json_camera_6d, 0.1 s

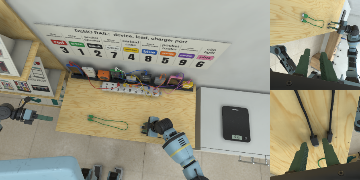R 63 232 1077, -41 22 88, -15 94 -30, 31. L -462 158 944, 86 26 45, 50 -20 -84, 22. Base. Camera 1123, 0 -30 -95
{"right": {"position": [0.063, 0.232, 1.077], "rotation": [0.897, 0.260, 0.357, -0.152, 0.941, -0.303], "gripper": 0.031}, "left": {"position": [-0.462, 0.158, 0.944], "rotation": [0.131, -0.945, 0.300, 0.501, -0.198, -0.842], "gripper": 0.022}, "base": [0.000, 0.000, 0.000]}

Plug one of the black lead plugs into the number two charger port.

{"right": {"position": [0.062, 0.235, 1.085], "rotation": [0.898, 0.260, 0.356, -0.153, 0.941, -0.302], "gripper": 0.031}, "left": {"position": [-0.462, 0.158, 0.944], "rotation": [0.131, -0.945, 0.300, 0.501, -0.198, -0.843], "gripper": 0.022}, "base": [0.000, 0.000, 0.000]}
